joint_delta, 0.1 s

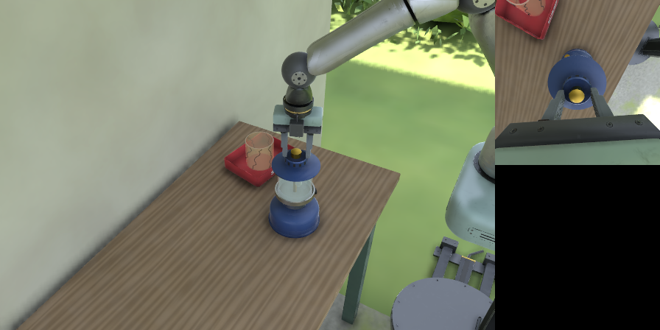R joints -39 30 -10 95 6 55 93, 498 283 245, 0 0 -100, -92 -39 0, 46. Torso joints 580. Base. Camera 117 1059 940, 43 -63 -65, -85 -53 -5

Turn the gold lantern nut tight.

R499492499494498514502500 B500500500
